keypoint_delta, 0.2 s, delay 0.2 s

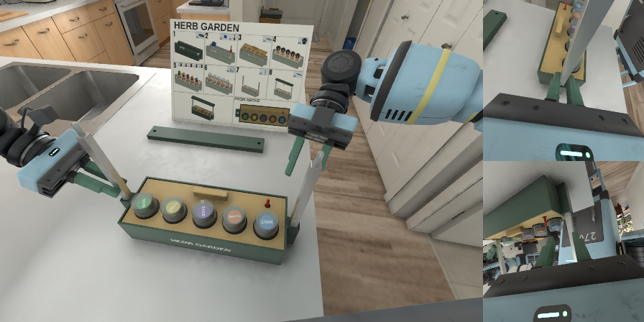R 109 288 238, -40 51 -76, 88 -1 -47, 34. L -241 324 234, 80 58 -14, -17 0 -99, 13. Base. Head -6 47. Camera 1341, 0 73 68, 100 0 0

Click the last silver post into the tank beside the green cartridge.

R500500500 L502514500502500513497500487 B500500500
